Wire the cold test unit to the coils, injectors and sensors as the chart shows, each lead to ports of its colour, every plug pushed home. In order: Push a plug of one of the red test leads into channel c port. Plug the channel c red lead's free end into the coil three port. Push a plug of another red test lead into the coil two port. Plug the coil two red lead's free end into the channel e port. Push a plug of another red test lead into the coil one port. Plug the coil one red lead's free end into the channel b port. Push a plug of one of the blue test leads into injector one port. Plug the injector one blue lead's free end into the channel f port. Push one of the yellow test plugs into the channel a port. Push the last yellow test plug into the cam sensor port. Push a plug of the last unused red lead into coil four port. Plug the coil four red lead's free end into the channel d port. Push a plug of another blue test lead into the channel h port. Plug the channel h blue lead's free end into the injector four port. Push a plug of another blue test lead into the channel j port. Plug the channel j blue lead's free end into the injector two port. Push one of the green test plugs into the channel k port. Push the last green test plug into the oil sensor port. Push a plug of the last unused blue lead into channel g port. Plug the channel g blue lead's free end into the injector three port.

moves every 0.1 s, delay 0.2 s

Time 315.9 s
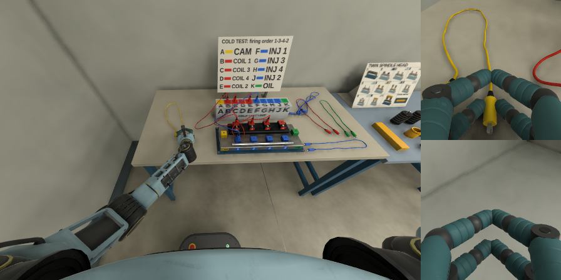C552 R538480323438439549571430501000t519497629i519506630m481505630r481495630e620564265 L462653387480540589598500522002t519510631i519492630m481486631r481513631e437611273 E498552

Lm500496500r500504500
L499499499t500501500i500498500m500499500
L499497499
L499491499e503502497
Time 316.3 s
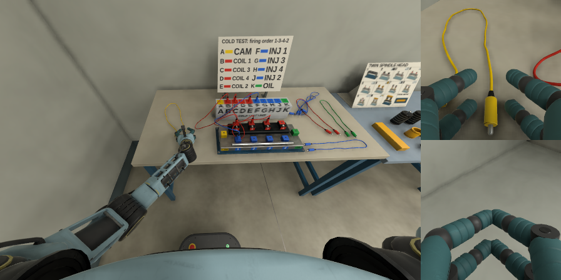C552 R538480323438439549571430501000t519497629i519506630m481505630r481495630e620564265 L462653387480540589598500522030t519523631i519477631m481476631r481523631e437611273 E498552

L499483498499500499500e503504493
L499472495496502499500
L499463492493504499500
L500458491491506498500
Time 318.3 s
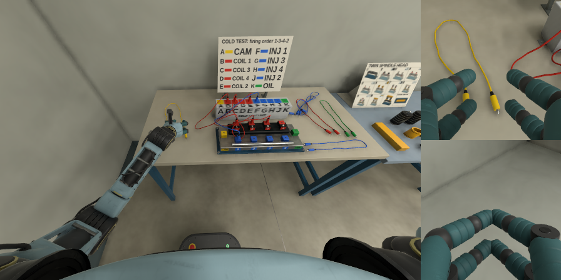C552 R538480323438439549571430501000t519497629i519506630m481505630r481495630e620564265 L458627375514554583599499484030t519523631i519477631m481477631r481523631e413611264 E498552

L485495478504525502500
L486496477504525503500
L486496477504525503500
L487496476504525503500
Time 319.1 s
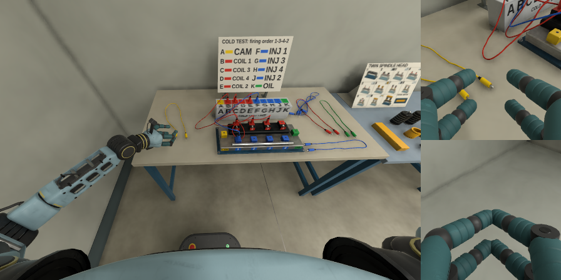C552 R538480323438439549571430501000t519497629i519506630m481505630r481495630e620564265 L451624359554549568575510434030t519523631i519477631m481477631r481523631e382588256 E498552

L488496475504524505500
L489496475504524505500
L490496474505525505500
L491496473505525505500
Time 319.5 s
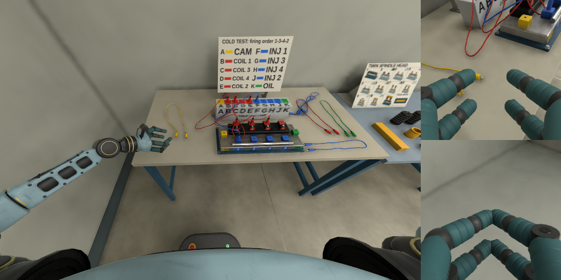C552 R538480323438439549571430501000t519497629i519506630m481505630r481495630e620564265 L446623350568551553551518416030t519523631i519477631m481477631r481523631e377580253 E498552

L492497472504525505500
L492498471503525506500
L491498471502524506500
L492498470501525505500
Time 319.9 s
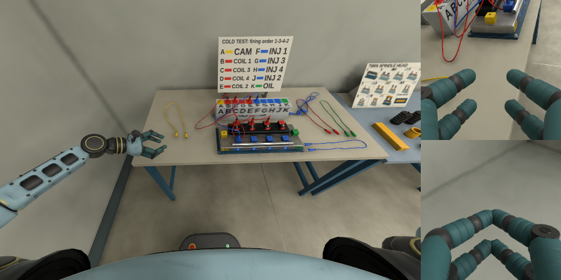C552 R538480323438439549571430501000t519497629i519506630m481505630r481495630e620564265 L444623340577553534524525406030t519523631i519477631m481477631r481523631e376578251 E498552

L492499469500525505500
L493500469499525504500
L493500468498525504500
L494500467497525503500
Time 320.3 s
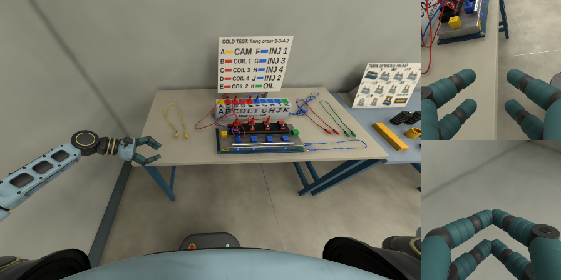C552 R538480323438439549571430501000t519497629i519506630m481505630r481495630e620564265 L442623331581557515500526403030t519523631i519477631m481477631r481523631e375576251 E498552

L494501466496525502500
L495501465494524501500
L496502464491524500500
L497502464489523498500
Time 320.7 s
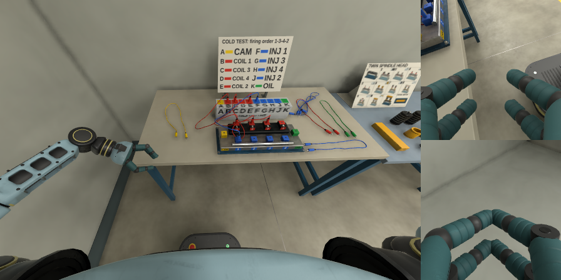C552 R538480323438439549571430501000t519497629i519506630m481505630r481495630e620564265 L439623320580559490472522407030t519523631i519477631m481477631r481523631e376577252 E498552

L499503464487522496500
L499504464486520495500
L500504464484517493500
L500505466484514493500
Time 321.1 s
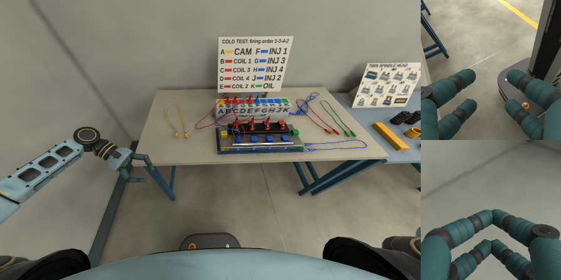C552 R538480323438439549571430501000t519497629i519506630m481505630r481495630e620564265 L439624307576553463450512414030t519523631i519477631m481477631r481523631e378580255 E498552

L501505470485511493500
L501504477487508493500
L501502485
hold
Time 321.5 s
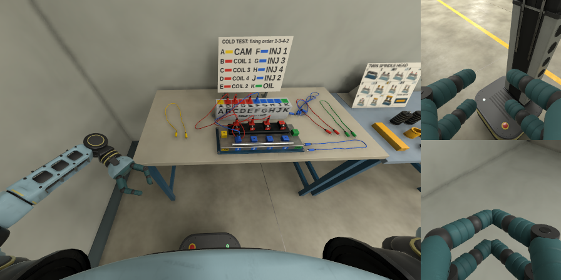C552 R538480323438439549571429501000t519497629i519506630m481505630r481495630e620564265 L439625297574539445440502420030t519523631i519477631m481477631r481523631e380583256 E498552

hold
L500500498499501500500
hold
hold
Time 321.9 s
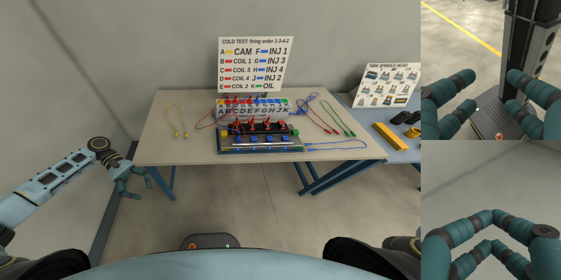C552 R538480323438439549571430501000t519497629i519506630m481505630r481495630e620564265 L439625295573535442438500422030t519523631i519477631m481477631r481523631e380584256 E498552

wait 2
L501500499
hold
L502500499
L501500499
hold
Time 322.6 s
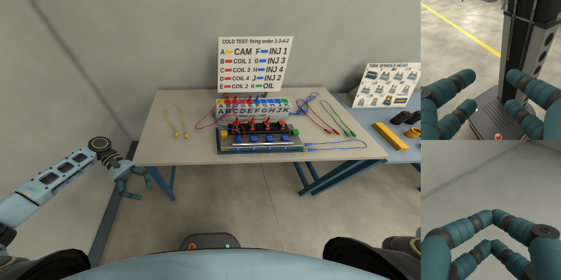C552 R538480323438439549571430501000t519497629i519506630m481505630r481495630e620564265 L439625295573535442438500422030t519523631i519477631m481477631r481523631e380585256 E498552

hold
B502502497
B507507489
B513513476
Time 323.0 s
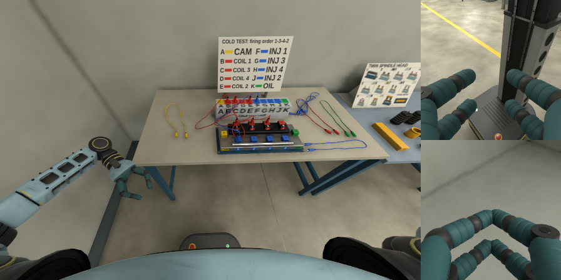C552 R538480323438439549571430501000t519497629i519506630m481505630r481495630e620564265 L439625295573535442438500422030t519523631i519477631m481477631r481523631e380585256 E498552

B521520464
B528527453
B534532443
B539535435
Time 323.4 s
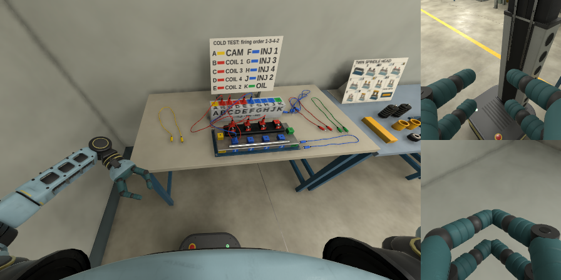C552 R538480323438438549571430501000t519497629i519506630m481505630r481495630e619564266 L439625296573535442438500422030t519523631i519477631m481477631r481523631e380585257 E498552

B543538429
B545541425
B546542424
B546541424
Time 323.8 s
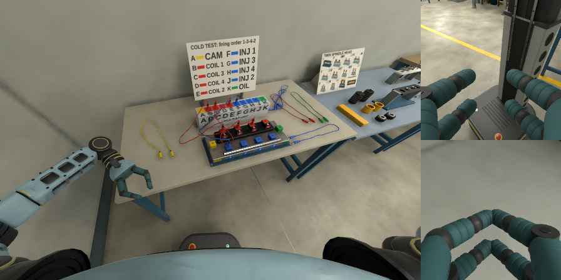C552 R538480323438439549571430501000t519497629i519506630m481505630r481495630e621564266 L439626295573535442438500422030t519523631i519477631m481477631r481523631e382585251 E498552

B545539427
B542537431
B537534438
B531530446
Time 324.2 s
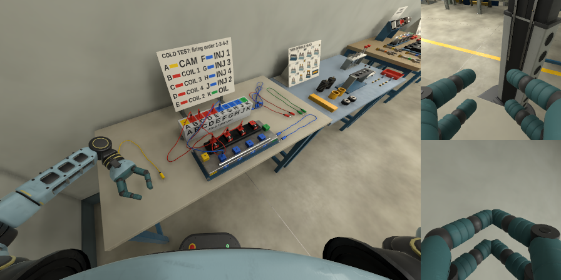C552 R538480323438439549571429501000t519497629i519506630m481505630r481495630e621564265 L439626295573535442438500422030t519523631i519477631m481477631r481523631e381585256 E498552

B525524457
B519518468
B512511481
B504504492
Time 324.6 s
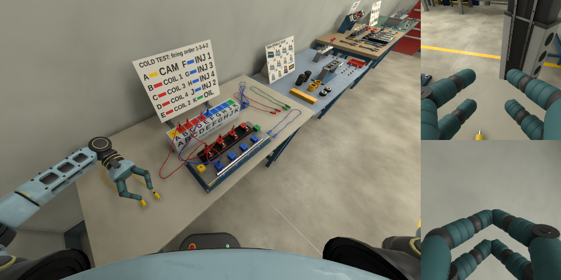C552 R538480323438439549571429501000t519497629i519506630m481505630r481495630e621564264 L439626295573535442438500422030t519523631i519477631m481477631r481523631e381584255 E498552

hold
hold
hold
hold
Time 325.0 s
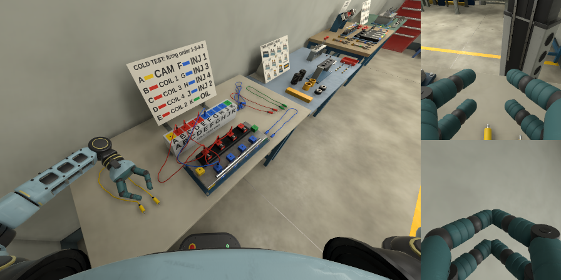C552 R538480323438438549571430501000t519497629i519506630m481505630r481495630e620564265 L439625295573535442438500422030t519523631i519477631m481477631r481523631e380584256 E498552

hold
L499502500
L499506500
L498515502
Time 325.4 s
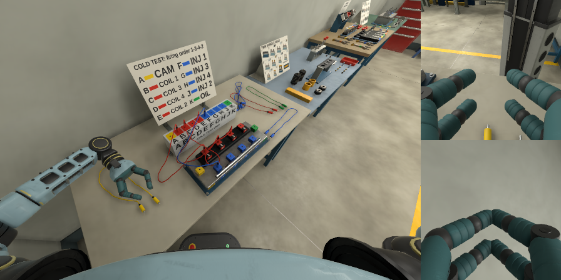C552 R538480323438439549571429501000t519497629i519506630m481505630r481495630e620564265 L439626295573535442438500422030t519523631i519477631m481477631r481523631e381585256 E498552

L496525505
L495535507
L495541507
L496539505501501501500
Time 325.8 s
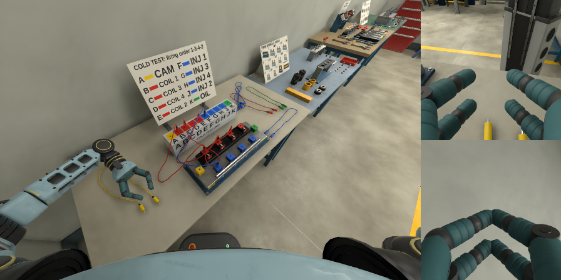C552 R538480323438439549571430501000t519497629i519506630m481505630r481495630e620564265 L437635297573534442438500422030t519523631i519477631m481477631r481523631e384588258 E498552

L498533503
L499520501
hold
L500503499
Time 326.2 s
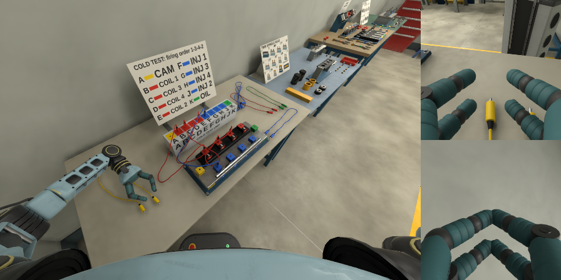C552 R538480323438439549571430501000t519497629i519506630m481505630r481495630e620564265 L437645298573535441437500422030t519523631i519477631m481477631r481523631e389594262 E498552

hold
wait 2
L502507497501500501500t500495500i500505500m500505500r500496500
L504515495
L505521495r500496500
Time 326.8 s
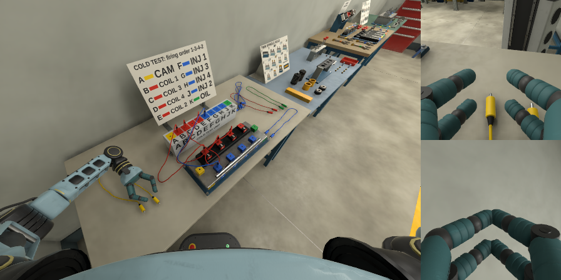C552 R538480323438439549571430501000t519497629i519506630m481505630r481495630e620564265 L437646299573536441437500422030t519523631i519477631m481477631r481523631e389594262 E498552

L504521496t500496499i500506499m500506499r500495499
L502516497t500499500i500501500m500501500r500498500
L501511498
hold
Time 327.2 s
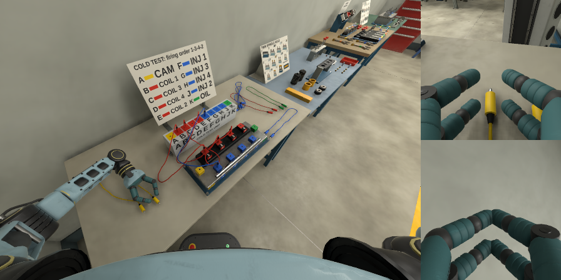C552 R538480323438439549571430501000t519497629i519506630m481505630r481495630e620564265 L438652297572536441437500422018t519517631i519483631m481483631r481518631e392596262 E498552

hold
hold
L500501499
hold
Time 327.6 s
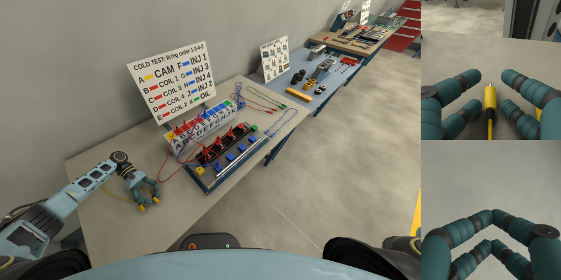C552 R538480323438439549571430501000t519497629i519506630m481505630r481495630e620564265 L438654297572536441437500422019t519518631i519482631m481483631r481518631e392597263 E498552

Lr500500501
Lt500494500i500505500m500505500r500496500
hold
Lt500494500i500505500r500495500
Lt500494500i500505500m500506500r500495500
Lt500494500i500505500m500506500r500495500
Lt500494500i500505500m500506500r500494500
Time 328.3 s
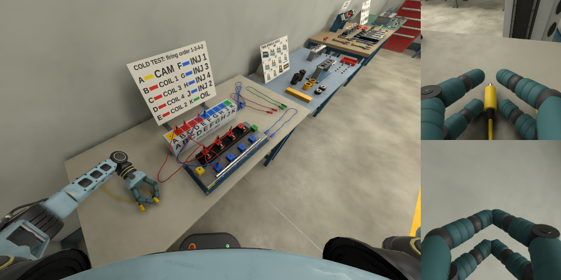C552 R538480323438439549571430501000t519497629i519506630m481505630r481495630e620564265 L438654297572536441437500422008t519512631i519487631m481485631r481516631e392597263 E498552

Li500505500m500502499r500498499
Lt500497500i500505500
L500499498t500497498i500504498m500507497r500493497
L500495498t500493496i500509495m500513495r500487495
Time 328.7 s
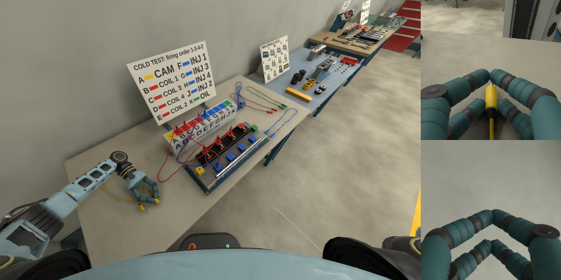C552 R538480323438439549571430501000t519497629i519506630m481505630r481495630e620564265 L438654297572536441437500422000t519506632i519492632m481487632r481515632e392597263 E498552

L500488499t500490494i500514492m500519492r500481493
L500480499t500489494i500516491m500521490r500480491
L500479499m500520491
hold
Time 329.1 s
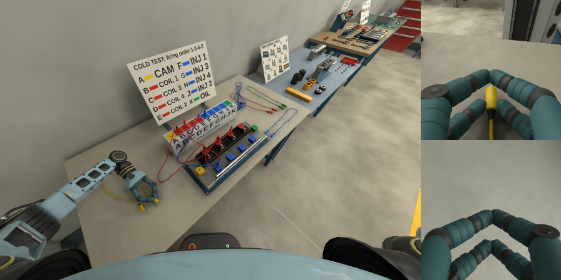C552 R538480323438439549571430501000t519497629i519506630m481505630r481495630e620564265 L438651297572537441437500422000t519504630i519493630m481489631r481513631e391596261 E498552

L500493499
Li500516492
hold
hold
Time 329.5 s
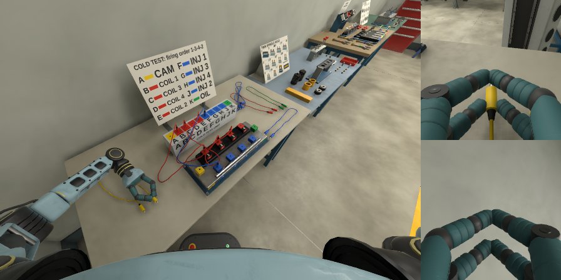C552 R538480323438439549571430501000t519497629i519506630m481505630r481495630e620564265 L438647297572537441437500422000t519504630i519493630m481489631r481513631e389594261 E498552

L501493502501499503500
L502485507502499506500
L504479515504499510500
L507476522506500513500
L508475528507499517500
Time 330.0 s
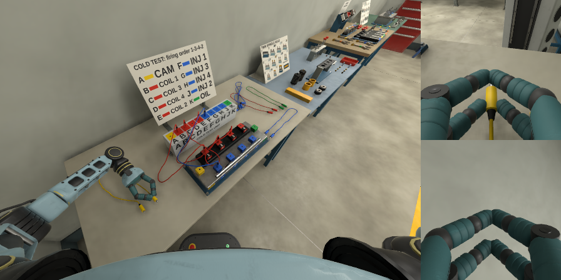C552 R538480323438439549571430501000t519497629i519506630m481505630r481495630e620564265 L439644299570542443438498422000t519504630i519493630m481489631r481513631e387592261 E498552

L509476531508499520500
L510477533509498521500e501486521
L510477534510498521500
L510477534511497521500
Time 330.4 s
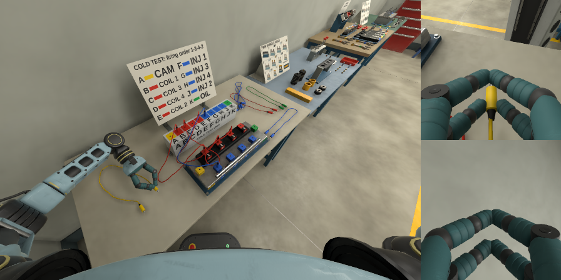C552 R538480323438439549571430501000t519497629i519506630m481505630r481495630e620564265 L441637308561558447439492421000t519504630i519493630m481489631r481513631e387588266 E498552

L510477533511497521500
L510477534511496521500
L510478534511496521500
L510478534512496521500
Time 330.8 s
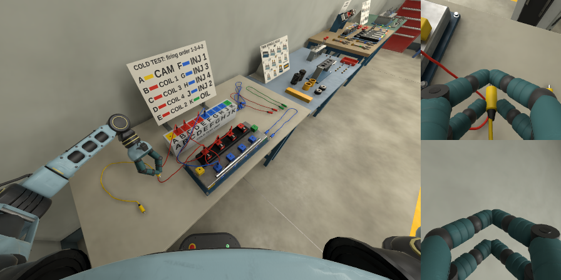C552 R538480323438439549571430501000t519497629i519506630m481505630r481495630e620564265 L444630320546578457444488418000t519504630i519493630m481489631r481513631e390584274 E498552

L509478534512496520500
L509478534512496520500
L509478534513496520500e519480529
L509478534513496520500e519475529
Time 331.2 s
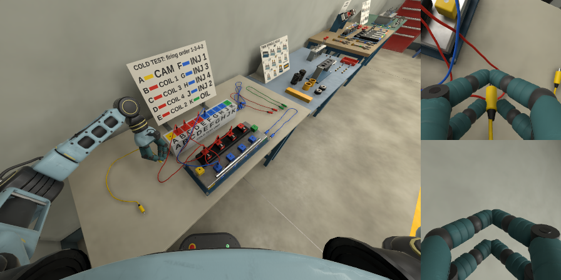C552 R538480323438439549571430501000t519497629i519506630m481505630r481495630e620564265 L447623332527591470451486414000t519504630i519493630m481489631r481513631e395581284 E498552

L508478534514496520500
L508478534514495519500
L508479534514495519500e524472525
L508481534514495519500
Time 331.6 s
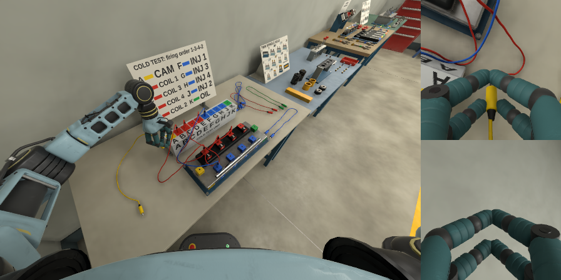C552 R538480323438439549571430501000t519497629i519506630m481505630r481495630e620564265 L449616345506599484458488410000t519504630i519493630m481489631r481513631e402573293 E498552

L507483534515496518500
L506492530514497516500
L505503524512497513500
L503514516508498509500
